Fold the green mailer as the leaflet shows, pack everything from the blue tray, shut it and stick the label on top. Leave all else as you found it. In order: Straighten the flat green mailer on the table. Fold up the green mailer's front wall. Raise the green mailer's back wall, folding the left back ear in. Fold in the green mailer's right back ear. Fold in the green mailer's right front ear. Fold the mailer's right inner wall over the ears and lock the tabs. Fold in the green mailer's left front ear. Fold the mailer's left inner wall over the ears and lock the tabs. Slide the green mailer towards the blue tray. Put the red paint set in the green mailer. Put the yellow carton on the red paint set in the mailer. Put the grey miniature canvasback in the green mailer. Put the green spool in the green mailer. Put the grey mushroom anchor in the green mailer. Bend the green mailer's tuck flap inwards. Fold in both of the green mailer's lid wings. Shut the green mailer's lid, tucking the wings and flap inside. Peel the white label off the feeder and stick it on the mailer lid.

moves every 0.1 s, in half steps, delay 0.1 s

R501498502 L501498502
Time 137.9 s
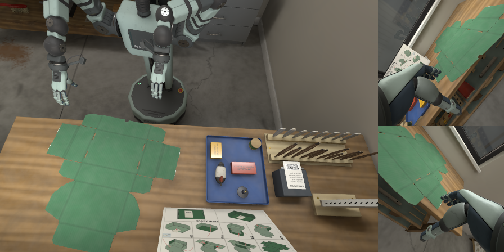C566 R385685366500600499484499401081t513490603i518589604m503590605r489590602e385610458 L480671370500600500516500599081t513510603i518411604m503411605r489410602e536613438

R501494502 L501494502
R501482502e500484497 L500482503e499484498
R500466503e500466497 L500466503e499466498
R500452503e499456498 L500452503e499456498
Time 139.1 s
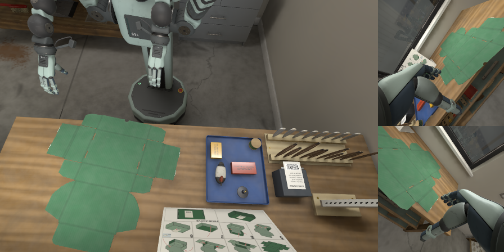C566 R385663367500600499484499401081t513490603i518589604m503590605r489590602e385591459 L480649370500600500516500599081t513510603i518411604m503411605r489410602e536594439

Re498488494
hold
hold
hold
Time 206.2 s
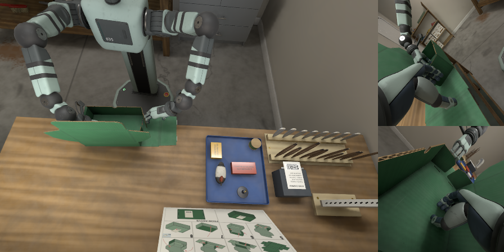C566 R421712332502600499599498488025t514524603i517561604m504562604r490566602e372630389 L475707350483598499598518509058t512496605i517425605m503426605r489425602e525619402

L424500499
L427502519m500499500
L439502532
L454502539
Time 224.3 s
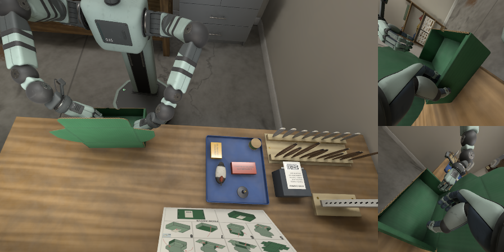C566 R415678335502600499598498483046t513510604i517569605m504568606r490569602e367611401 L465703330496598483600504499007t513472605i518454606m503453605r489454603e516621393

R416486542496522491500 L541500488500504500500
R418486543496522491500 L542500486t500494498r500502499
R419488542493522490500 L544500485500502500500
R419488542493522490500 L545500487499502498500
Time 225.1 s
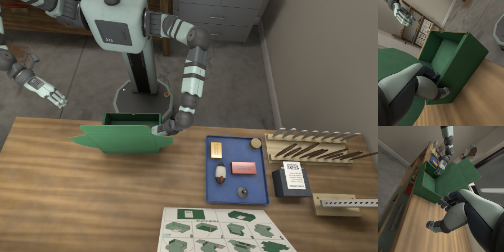C566 R382673351513598487587483454046t513510604i517569605m504568606r490569602e341598428 L482703323496598483600503495006t513472604i518453606m503453605r489454603e520626393

R419488542494522492500 L542500486500502500500
R422488540494522492500e472498563 L541500488500502500500
R433490534497520492500e519478529 L537500490500502500500
R444490529497518492500e549468499 L531500492499502498500
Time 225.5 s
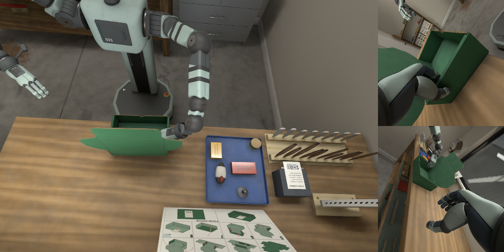C566 R363670361518596480575473440046t513510604i517569605m504568606r490569602e333598444 L492703320495598483600504493006t513472604i518454606m503453605r489454603e521630391

R447490526496516495500e546474491 L530502490t499493498m500500501
R438488531495518494500e529484496 L534500489500502500500
R426488537494520492500e517492500 L539500489500502500500
R422486540494520492500e506498501 L539500489500502500500
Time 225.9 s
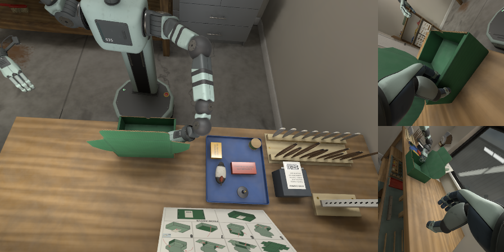C566 R350668367519595474565468431046t513510604i517569605m504568606r490569602e341592445 L499703317495598483600503491006t513472604i518453606m503453606r489454603e521633390

R427486539494520492500e497502502 L534500489500502500500
R433488534494520492500e493504498 L530500493m500502498
R440490530495518494500e491506492 L524500495
R444488529497516492500e487506502 L521500495
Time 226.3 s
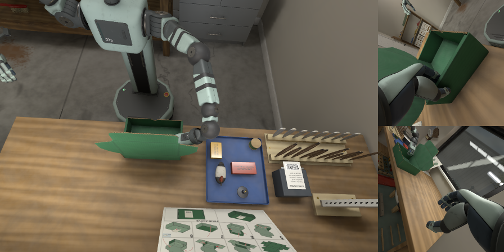C566 R334665374521592467552461424046t513510604i517569605m504568606r490569602e342592446 L506703315495598483599503490006t513472604i518453606m503453605r489454603e521639388

R449488528497514492500e481508511 L518500494
R467492519498508497500e486506508 L510500497
R487498509
R498500501500502500500 Li499505498m500501500r501503499
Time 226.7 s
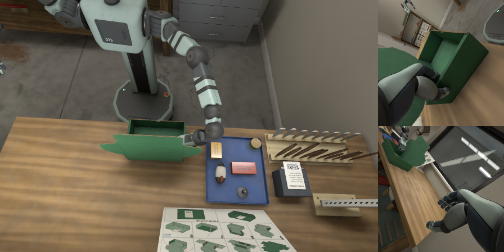C566 R325663379521591463544458421046t513510604i517569605m504568606r490569602e339593447 L509703314495598483599503490006t513472604i518453606m503453605r489454603e520643386

hold
hold
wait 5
L500496503t500496499i500503499m501500500r500501499
L500494503t500499500i500501500m501500500r500501500
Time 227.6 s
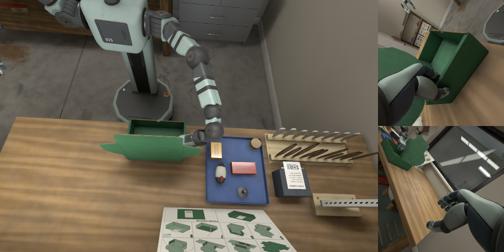C566 R325663379521591463544458421046t513510604i517569605m504568606r490569602e339593447 L509703314495598483599503490006t513472604i517454606m503453605r490455603e520643386

L500492503t500501500i500499500m500499500r500499500
L501488504
R500498503 L500470507t500501500i500499500m499498500r500499500
L502452509t500501500i500499500r500498500
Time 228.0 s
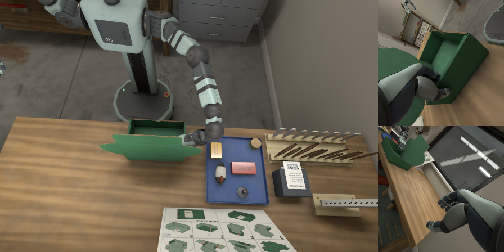C566 R326663378521591463544458421046t513510604i517569605m504568606r490569602e339593447 L509701314495598483599503490009t513474605i517452606m503452605r490453603e520642387

L501440512t500504500i500496500m500495500r500495500
L503440518500494500500t500507500i500490500m500491500r500492499
L512452541506476501500t500510500i500488500m500489500r500488499
L524466562511458502500t500511500i500487499m500488500r500486500
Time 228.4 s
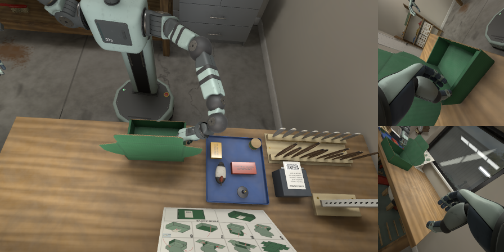C566 R325663378521591463544458421046t513510604i517569605m504568606r490569602e339593447 L510689316496599483600503494020t513478605i517446606m503446605r490448602e522634390

L530474575511450502500t500512500i500488499m500488500r500486500
L530476575511450502500t500512500i500488500m500488500r500487500e545448591
L527476574513450501500t500512500i500489500m500489500r500488500e541462589
L527476570513452501500t500511500i500489500m500489500r500489500
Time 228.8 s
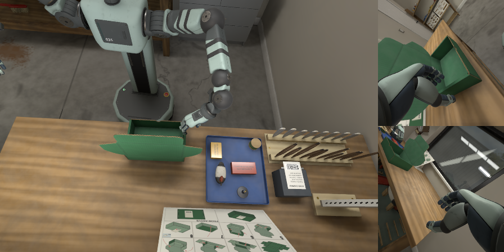C566 R326663379521591463544458421046t513510604i517569605m504568606r490569602e339593447 L517684332499600491595504531049t512492605i517431606m503431605r490431602e532619409

L521482552510464500500t500507500
L513488535506478501500t500502500
L510490527506482501500i500499500
L509492523504482499500e498484524
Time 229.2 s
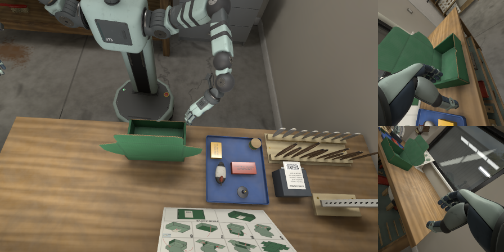C566 R325663379521591463544458421046t513510604i517569605m504568606r490569602e339593447 L521680342500600497584501554066t512500605i517422605m503422605r490422602e537615423

L508494521504484499500e467454512
L508490524503486500500e448440504
L504490519e466462501
L500494507501498502500
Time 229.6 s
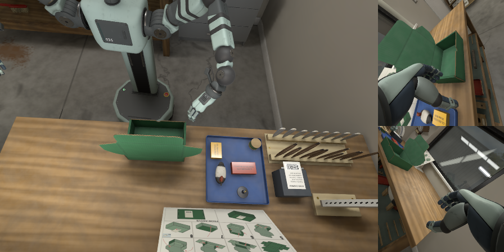C566 R325663378521591463544458421046t513510604i517569605m504568606r490569602e339593447 L523679347501600500578499563065t512500605i517422605m503422605r490422602e532607427

hold
hold
L500500503
hold
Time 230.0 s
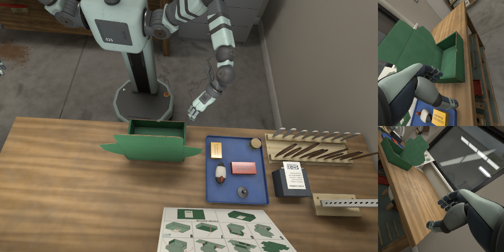C566 R326663378521591463544458421046t513510604i517569605m504568606r490569602e339593447 L523679347500600501577500563065t512500605i517422605m503422605r490422602e531605427

R498500504
hold
hold
hold
B501504500
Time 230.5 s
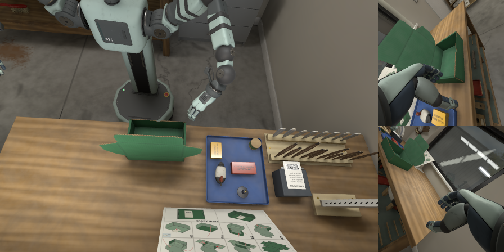C566 R325663379521591463544458421046t513510604i517569605m504568606r490569602e339593447 L523679347500600500578500563065t512500605i517422605m503422605r490422602e531605427

B505513502
B509524503
B512534504
R510496497 B515543505
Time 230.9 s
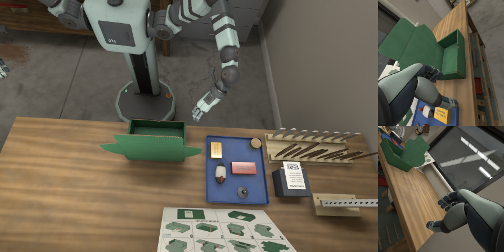C566 R332663375522590463544457421046t513510604i517569605m504568606r490569602e344593444 L529678345501600500577499564065t512500605i517422605m503422605r490422602e536606425

B518550506
B521556507
B522560508
B522562508
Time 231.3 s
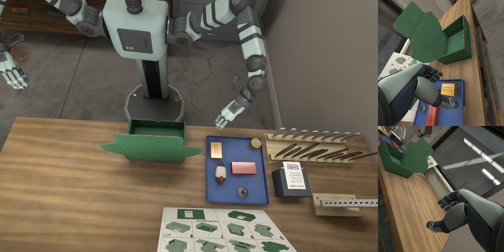C566 R356663363522591464546458422046t513510604i517569605m504568606r490569602e364593433 L554678336500600500576500565065t512500605i517422605m503422605r490422602e557606417

B522562507
B522559507
B520556507
B518550507
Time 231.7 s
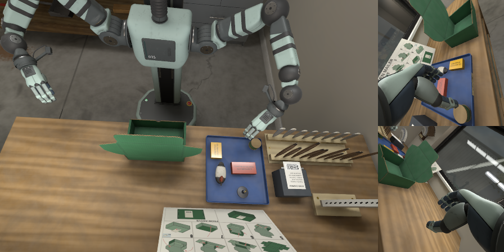C566 R384663349522591464548458423046t513510604i517569605m504568606r490569602e391593420 L583679327500600500574500567065t512500605i517422605m503422605r490422602e584605408

B516543505
B512534504
B508524503
B505513502
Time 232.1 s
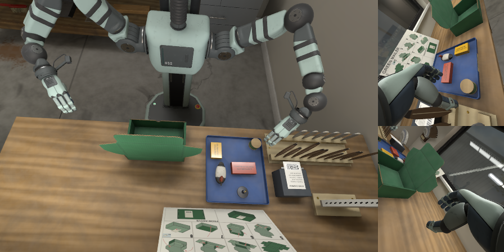C566 R403663340523591465549458423046t513510604i517569605m504568606r490569602e410593410 L602679321500600501573500568065t512500605i517422605m503422605r490422602e603605402

hold
hold
hold
hold
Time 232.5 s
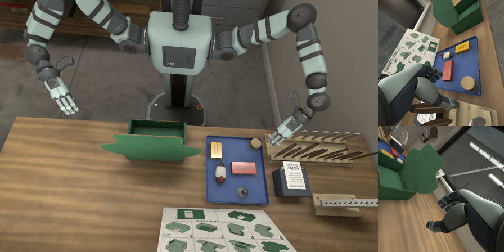C566 R404663339523591465549458424046t513510604i517569605m504568606r490569602e413593409 L604678321500600500573500568065t512500605i517422605m503422605r490422602e606605401

hold
hold
hold
hold
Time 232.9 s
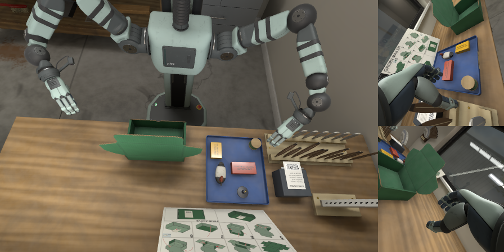C566 R405663339523591465549458424046t513510604i517569605m504568606r490569602e413593409 L604679321500600500573500568065t512500605i517422605m503422605r490422602e606606401

L475502476500476500500t500503500i500497500m500497500r500497500
L452506451500452500500t500506500i500494500m500494500r500493500
L443506443500444500500t500509499i500494500m500491500r500492500
L442504441499442498500t500508498i500492499m500491500r500493500
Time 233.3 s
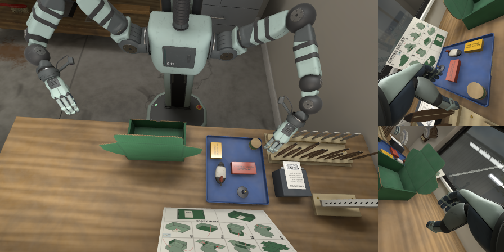C566 R405663339523591465549458424046t513510604i517569605m504568606r490569602e413593409 L597680314500600501556499583074t512504605i518417605m503418605r490417602e604604399

L443506443499442498500r500494500
L443508443498444501500
L438520436498450501500
L437530435499458498500
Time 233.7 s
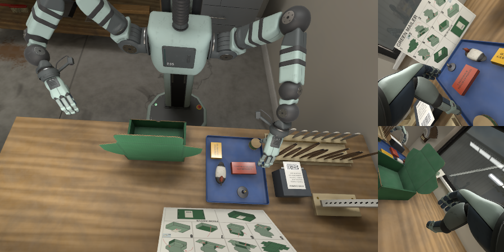C566 R404663339523591465549458424046t513510604i517569605m504568606r490569602e413593409 L585682300500600500517500599081t512510603i518411604m503410605r490410602e595601390

L458522456499474498500
hold
L501498504498498501500
hold
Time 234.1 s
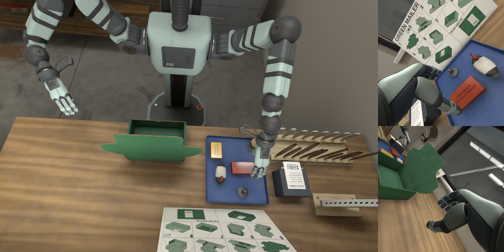C566 R404663339523591465549458424046t513510604i517569605m504568606r490569602e413593409 L577686292501600500501500600081t512510603i518411604m503410605r490410602e585601379

hold
hold
hold
R500500500 L502498503
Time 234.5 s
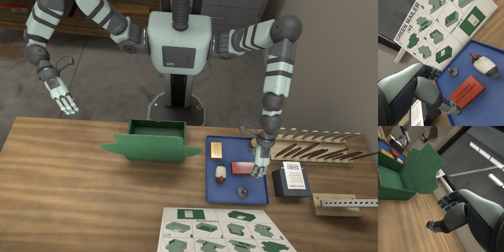C566 R404663339523591465549458424046t513510604i517569605m504568606r490569602e413593409 L577686293500600500501500600081t512510603i518411604m503410605r490410602e586601379

R503498500
hold
hold
hold
hold
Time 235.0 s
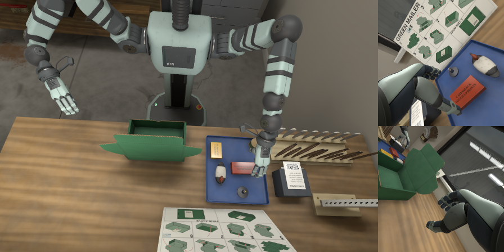C566 R405663339523591465549458424046t513510604i517569605m504568606r490569602e413593408 L578686293500600500501500600081t512510603i518411604m503410605r490410602e586601379

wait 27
L501540502t500492502i500505501m501503500r500503500
L500582503t500490502i500507501m501505500r500505500
L500598503i500507501
L501590502t500495500i500505500m500505500r500504500
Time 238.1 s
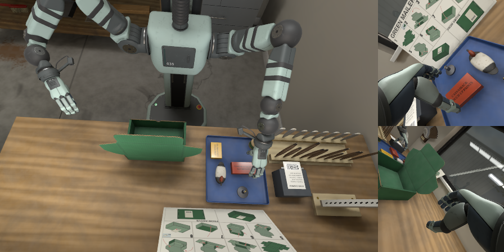C566 R404663339523591465549458424046t513510604i517569605m504568606r490569602e413593408 L577694293500600500501500600078t512505604i517416605m504413605r490413602e586605376

L500572503t500497500i500505500m500505500r500504500
L501550504t500497500i500504500r500505500
L500526503t500496500i500505500m500505500r500504500
Li500505500m500505500r500504500
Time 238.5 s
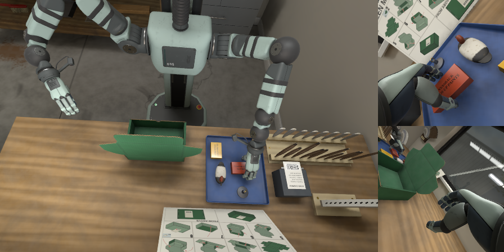C566 R405663339523591465549458424046t513510604i517569605m504568606r490569602e414593408 L577710293500600500501500600066t512499605i517422605m504419605r490418602e588612368

Lt500497500i500505500m500505500r500505500
Lt500496500i500505500m500505500
Li500505500m500505500r500505500
Lt500497500i500505500m500505500r500505500
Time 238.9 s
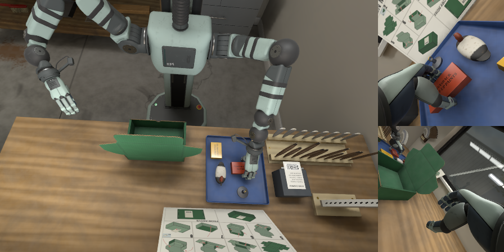C566 R405663339523591465549458424046t513510604i517569605m504568606r490569602e414593409 L577712293500600500501500600057t512495605i517428605m504424605r490423602e588613368

Lt500497500i500499500m500505500r500505500
Lt500497500i500499500m500505500r500505500
Lt500502500m500505500r500505500
Lt501500500i500501500m499500500r500506500
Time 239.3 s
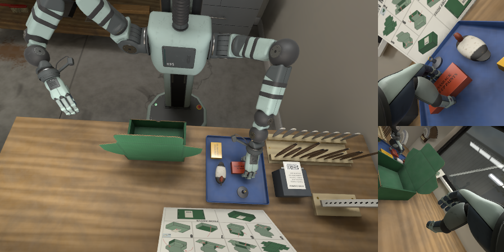C566 R405663339523591465549458424046t513510604i517569605m504568606r490569602e414593408 L577712293500600500501500600051t512493605i517429605m504430605r490429602e588613368

Lt501492500i500505500m500502500
Lt501482498i500509499m500502499r500502500
Lt501478497i500511499m500505499r500503499
Lm500505499r500504499
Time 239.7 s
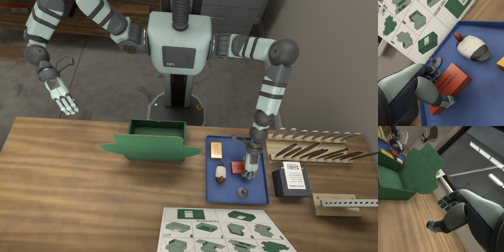C566 R405663339523591465549458424046t513510604i517569605m504568606r490569602e414593408 L577712293500600500501500600048t513492605i517432605m504431606r490432602e588613368

Lt500479497i500513499m500508499
R501498504 L502498503
hold
Li500512498
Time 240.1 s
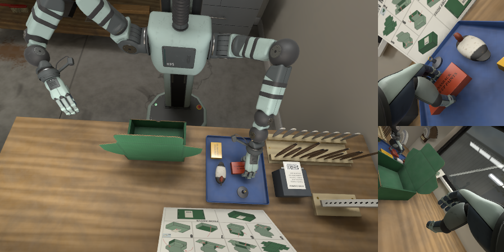C566 R405663339523591465549458424046t513510604i517569605m504568606r490569602e414593409 L577712293500600500501500600047t514491605i518432606m503432605r489432602e588613368

L500498503
hold
L500480503
L501450502
L501420502
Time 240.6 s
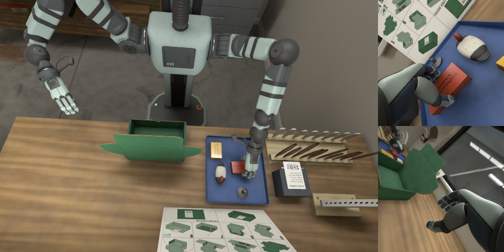C566 R405663339523591465549458424046t513510604i517569605m504568606r490569602e414593409 L577710293500600500501500600047t514491605i518432605m503432605r489433602e588612369

L500398503e496458542
L480408517500512500500
L446440542500530500500
L417470566500546500500
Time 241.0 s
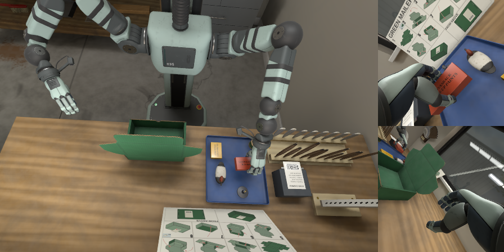C566 R405663339523591465549458424046t513510604i517569605m504568606r490569602e414593409 L577694294500600500502500600047t514491605i518432605m503432605r489433602e587603378

L401484578500554500500
L395490583500558500500
L393492584500560500500
L391492578500560500500
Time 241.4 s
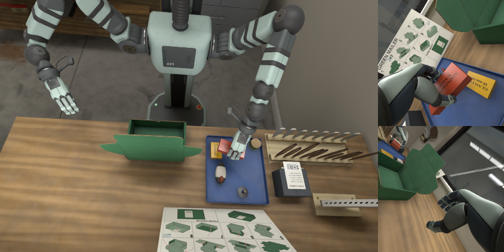C566 R405663339523591465549458424046t513510604i517569605m504568606r490569602e414593409 L556687310500600500541500591047t514491605i518432605m503432605r489433602e587597387

L390494566502560499500t499479497
L390496544503562500500
L388498513501562502500
L384498491501562502500
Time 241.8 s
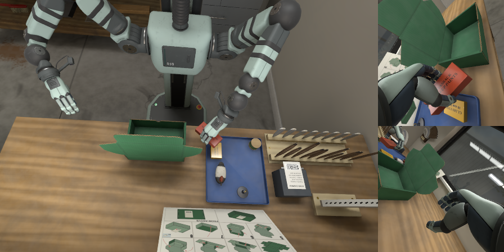C566 R405663339523591465549458424046t513510604i517569605m504568606r490569602e414593409 L535686323501600500573499568047t513492605i518432605m503432605r489433602e582595386

L384498484500564500500
L383498487498564501500
L384498488498564501500
L411498491501548502500
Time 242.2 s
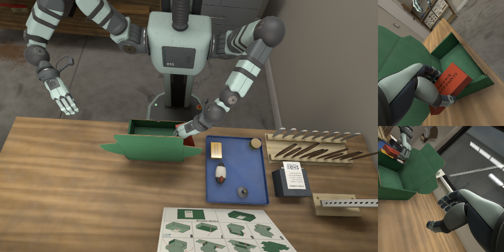C566 R404663339523591465549458424046t513510604i517569605m504568606r490569602e414593409 L506686321501600500598499520047t513492605i518432605m503432605r489433602e568600372

L459498498501522502500
hold
L505496504
hold
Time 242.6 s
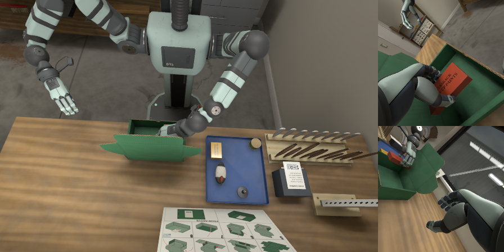C566 R404663339523591465549458424046t513510604i517569605m504568606r490569602e414593409 L494686320500600500600500498047t513492605i518432605m503432605r489433602e560605365

hold
L500500500
L502500499
R503498500
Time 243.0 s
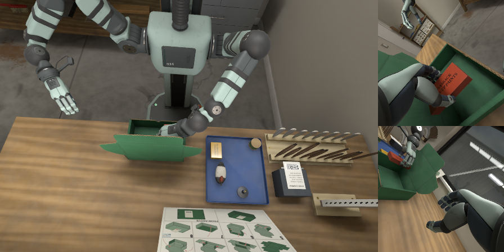C566 R404663339523591465549458424046t513510604i517569605m504568606r490569602e414593409 L494686320500600500600500498047t513492605i518432605m503432605r489433602e560605365

hold
hold
hold
L500536503
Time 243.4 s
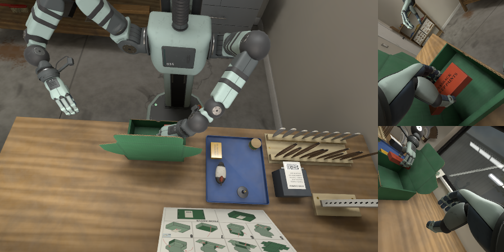C566 R404663339523591465549458424046t513510604i517569605m504568606r490569602e414593409 L494686319500600500600500498047t513492605i518432605m503432605r489433602e560605365

L498574501500502500500
L498592501
L500588500
L502572503
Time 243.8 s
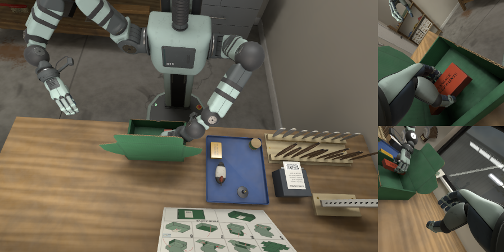C566 R404663339523591465549458424046t513510604i517569605m504568606r490569602e414593408 L493702319500600501600500497047t513492605i518432605m503432605r489433602e557611360

L504550502
L502524503
hold
L501498502
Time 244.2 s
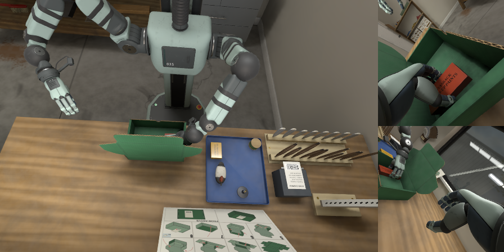C566 R404663339523591465549458424046t513510604i517569605m504568606r490569602e414593409 L494712319500600500600500497047t513492605i518432605m503432605r489433602e555617356

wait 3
R504498505 L502498503
hold
L502496503
R504498502
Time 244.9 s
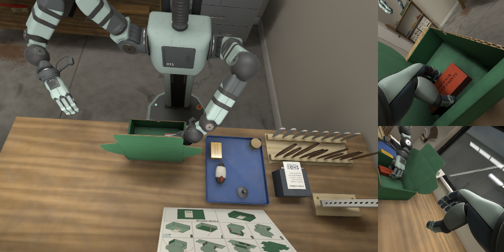C566 R405663339523591465549458424046t513510604i517569605m504568606r490569602e414593409 L494712319500600500600500497047t513492605i518432605m503432605r489433602e555617356

hold
hold
Lt499489499i500506499m500503499r501502500
Lt501500500i500501500m500501500r500501500
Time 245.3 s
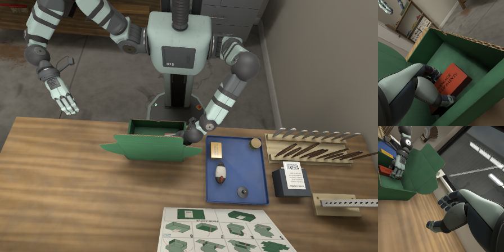C566 R405663339523591465549458424046t513510604i517569605m504568606r490569602e414593409 L494711320500600500600500497047t513492605i518432605m503432605r489433602e555617356

Lt500501500i500499500m500499500r500499500
Li500499500m500499500
Lt499500500i500499500m500498500r500498500
Li500499500r500498500
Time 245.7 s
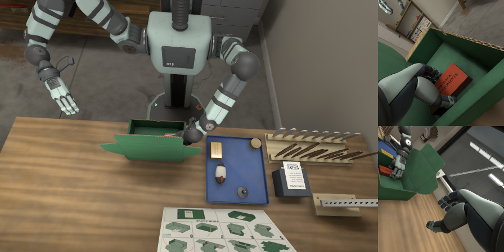C566 R405663339523591465549458424046t513510604i517569605m504568606r490569602e414593409 L494711320500600500600500497051t513494605i518431605m503431605r490432602e555617356

Lt500504500i500495500m500495500r500495500
Lt500507500i500492500m500492500r500492500
Lt500505500
L503500500t500501500m500496500
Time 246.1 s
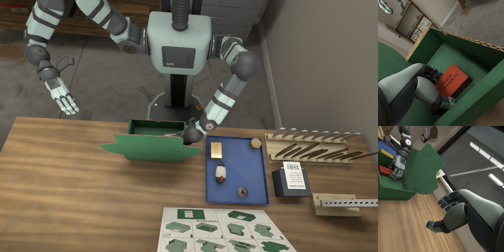C566 R405663339523591465549458424046t513510604i517569605m504568606r490569602e414593409 L494711320500600500600500497061t513499605i518425605m503425606r490425602e555617356

L503490500i500499500e507500500
L502474503
L502450503
L502426503
